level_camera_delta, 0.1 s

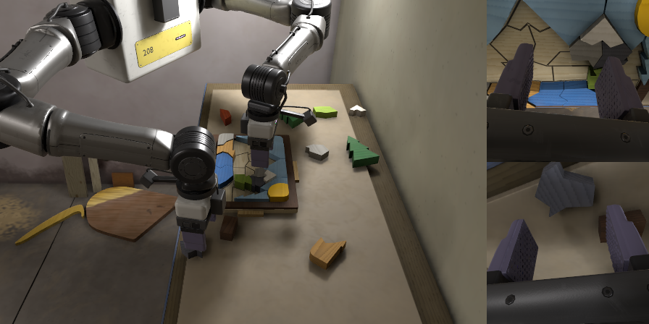R -82 581 549, 0 100 -1, 19 1 98, 66. L 43 568 773, 1 100 -1, -20 0 -98, 60. Base. Camera 653, 0 61 79, 100 0 0

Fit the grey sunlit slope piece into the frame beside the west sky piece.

R500500500 L559505536500466501500 B500500500
